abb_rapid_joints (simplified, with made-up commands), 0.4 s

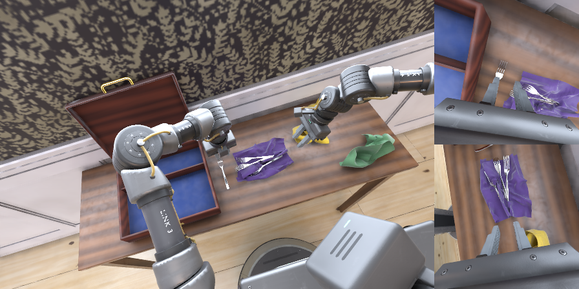R joints 106 38 -110 111 -52 15 77, 505 -151 101, 0 42 -91, 100 -1 0, 30. L joints 110 13 -121 94 -61 15 -4, 560 131 69, 5 0 -100, 10 -99 1, 31. Torso joints 608. Base. Camera 128 145 883, 51 -1 -86, -26 -95 -15
T_ROB_R: MoveAbsJ [105.9,37.7,-110.0,110.7,-51.5,15.0,77.3], v10, fine, tool0;
T_ROB_R: g_MoveTo 30.4;
T_ROB_L: MoveAbsJ [109.8,13.0,-121.5,93.8,-61.3,14.7,-4.0], v10, fine, tool0;
T_ROB_L: g_MoveTo 31.0;
Set_torso [608.1];
Set_base [0.0,0.0,0.0];

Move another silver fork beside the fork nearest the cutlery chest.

T_ROB_L: MoveAbsJ [109.6,11.9,-118.1,93.8,-64.3,15.0,9.9], v50, fine, tool0;
